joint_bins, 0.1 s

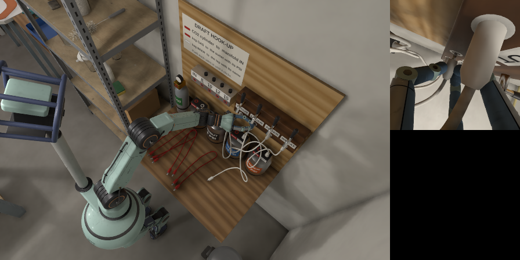R joints 9 27 90 -114 57 139, 643 -292 390, 52 -85 -3, -7 -7 99, 6, tips 0 -22 145, 6 2 146, -3 3 146. Torso joints 227. Base. Camera 4 -505 1444, 36 33 -87, 68 -74 0

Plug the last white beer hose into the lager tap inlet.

128 129 127 126 126 129 66 128 128 128 128 128 128 128 128 128 128 128 128 128
